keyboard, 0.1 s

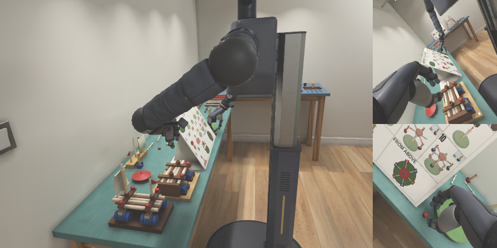R 147 571 1506, -1 100 0, -100 -1 -4, 27, tips 15 26 124, 24 68 126, 7 68 125, -10 40 66, -22 39 59. L -71 352 821, 10 92 38, -23 39 -89, 20, tips 15 -29 125, 23 -64 125, 7 -65 125, -10 -40 66, -21 -39 60. Base. Camera 620, -2 33 94, 100 7 0

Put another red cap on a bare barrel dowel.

R> f10 x5 thumb 0 4 0 index 0 -6 0 middle 0 -4 0 L> x1
